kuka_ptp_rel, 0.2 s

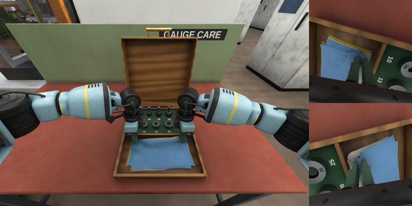R joints 99 30 -88 94 -90 93 -26, 461 -128 44, -22 0 -98, -98 -1 22, 9. L joints 109 24 -101 91 -80 83 -23, 460 90 43, -23 -1 -97, 97 2 -23, 8. Torso joints 447. Base. Head 0 41. Camera 174 0 518, 75 0 -66, 0 -100 0

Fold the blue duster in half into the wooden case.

R: PTP_REL {A1 -0.01, A2 -0.05, A3 -0.01, A4 -0.17, A5 -0.02, A6 -0.01, A7 -0.13}
R: GRIP(5.8)
L: PTP_REL {A1 -0.02, A2 -0.02, A3 -0.01, A4 -0.05, A5 -0.01, A6 -0.01, A7 -0.03}
L: GRIP(7.6)
